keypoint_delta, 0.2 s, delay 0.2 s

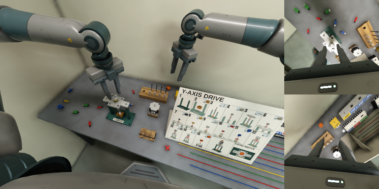R 193 391 470, 0 100 0, 36 0 -93, 61. L -137 391 329, 0 100 -1, 75 1 67, 42. Base. Head 9 50. Camera 1397, 0 77 64, 100 0 0

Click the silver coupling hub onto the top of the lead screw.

R500500500 L500517500499500500499500500 B500500500 E500499
